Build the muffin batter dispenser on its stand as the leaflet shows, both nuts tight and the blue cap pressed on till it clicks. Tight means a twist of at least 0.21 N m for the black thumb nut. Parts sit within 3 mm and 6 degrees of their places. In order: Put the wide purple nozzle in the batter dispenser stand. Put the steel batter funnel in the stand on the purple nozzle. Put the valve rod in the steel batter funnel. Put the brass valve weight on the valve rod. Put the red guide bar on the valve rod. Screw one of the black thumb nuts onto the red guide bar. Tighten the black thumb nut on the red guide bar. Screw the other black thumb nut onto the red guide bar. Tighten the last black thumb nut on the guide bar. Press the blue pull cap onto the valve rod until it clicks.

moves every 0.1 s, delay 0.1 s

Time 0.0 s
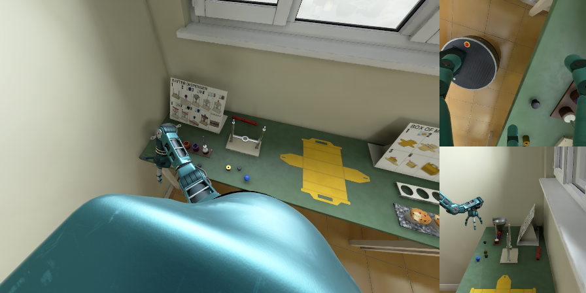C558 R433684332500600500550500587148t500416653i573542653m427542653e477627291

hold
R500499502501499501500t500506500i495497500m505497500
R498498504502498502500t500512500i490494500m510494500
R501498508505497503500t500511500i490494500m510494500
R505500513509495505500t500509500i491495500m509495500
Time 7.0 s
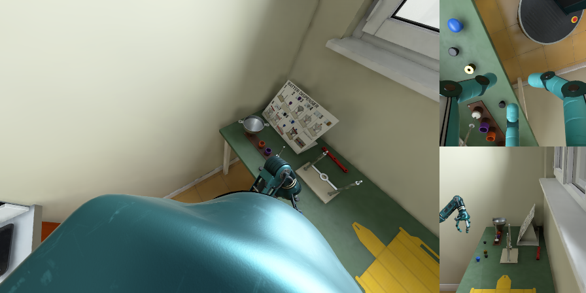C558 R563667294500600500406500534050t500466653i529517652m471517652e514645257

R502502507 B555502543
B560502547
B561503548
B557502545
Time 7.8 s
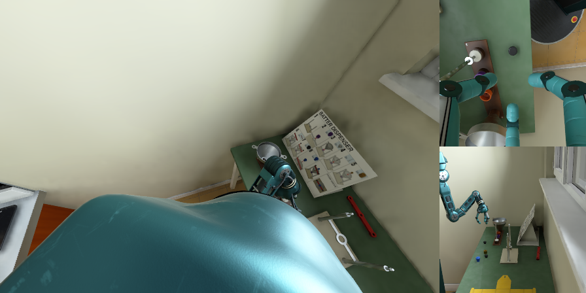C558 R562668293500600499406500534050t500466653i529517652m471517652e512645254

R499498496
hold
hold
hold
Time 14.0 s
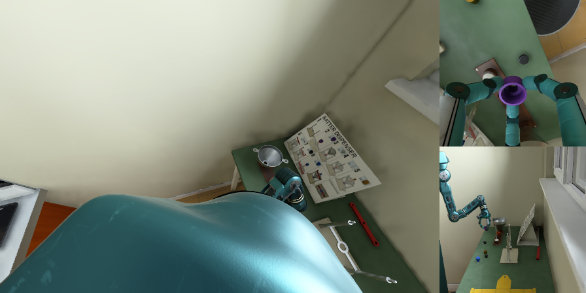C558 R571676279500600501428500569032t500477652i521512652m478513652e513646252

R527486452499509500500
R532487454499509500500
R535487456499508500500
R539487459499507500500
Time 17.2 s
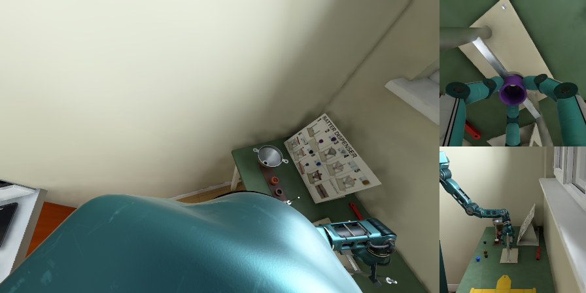C558 R636692241500600500434500575032t500477652i521512652m478513652e559627249

Rm519487490
Rm519487490
Rt500512495i486492493m514490493
R500500500t500504498i495497498m505496498
Rt500499500i501500500m499500500
R500499500t500499500
R500498500t500498500i501501500m499501500
R500495500t500498500i502501500m498501500
R500490500t500494500i505503500m495503500
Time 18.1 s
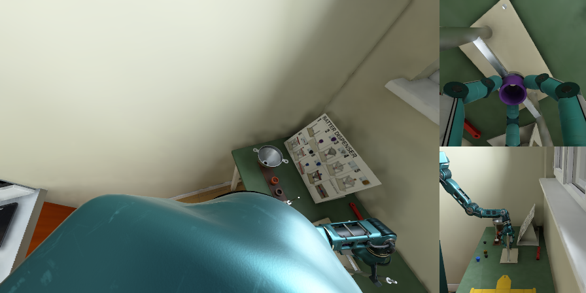C558 R636692241500600500434500575037t500474653i523513653m476514653e559627249

R500478500t500489500i509505500m491505500
R500467500t500485500i513507500m487507500
R500455500t500483500i515509500m485508500
R500449500t500483500i516509500m484509500
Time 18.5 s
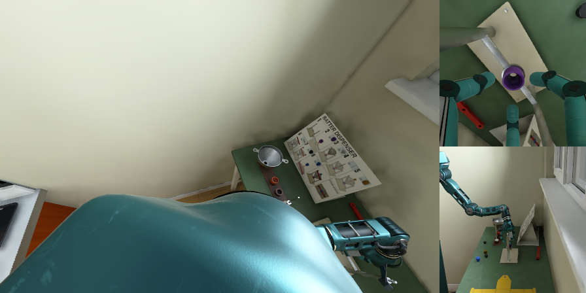C558 R636678241500600500434500575067t500458653i535520653m464521653e559627249

R500451500t500482500i516509500m484509500
R500457501t500482500i516509500m484509500
R499468504t500482499i516509499m484509499
R498478510500498501500t500483499i517510499m484509499
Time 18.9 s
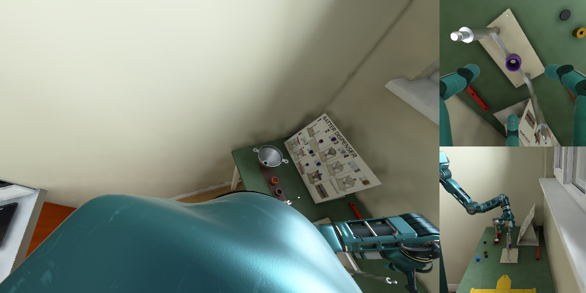C558 R636661242501600500434500575105t500438653i552530653m447531653e561625250

R495484523500495500500t500483500i517510500m484509500
R491487536500493500500t500488501i513508500m487507500
R486489546500490501500
R484492551500488501500t500495500
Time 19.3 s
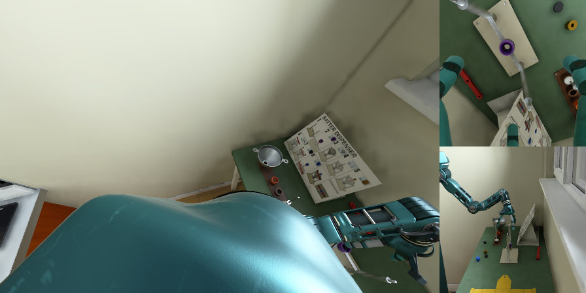C558 R633655253501600500429500570148t500419653i572541653m428542653e562625254

R481494552500487500500
R479496551500487500500t500499499
R477498551500486500500
R475501550501486501500
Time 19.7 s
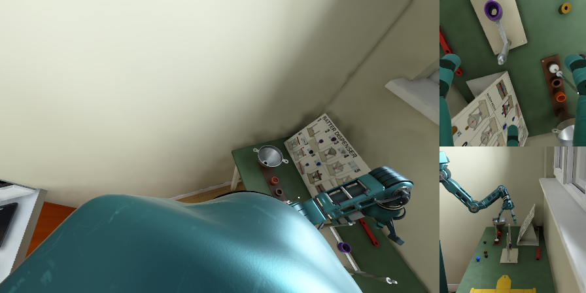C558 R624652278501600499415501553148t500416652i573542653m427542653e555627265

R473503549501485501500
R471505548500485500500
R469507546500485500500
R467509544501485500500
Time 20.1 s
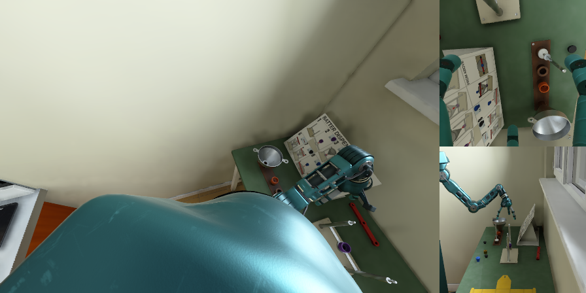C558 R613654296500600500406501535148t500416652i573542653m427542653e549629271

R468508544501487501500
R469507546500489501500
R469507546500490500500
R468508545501491500500
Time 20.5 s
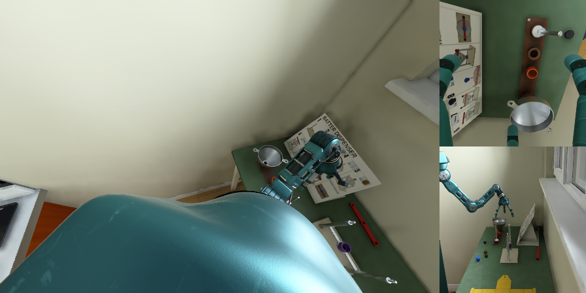C558 R598657318500600499401500515148t500416652i573542653m427542653e540631280

R467509545501491500500
R467510544500491500500
R466512543500491500500
R466514541501491501500
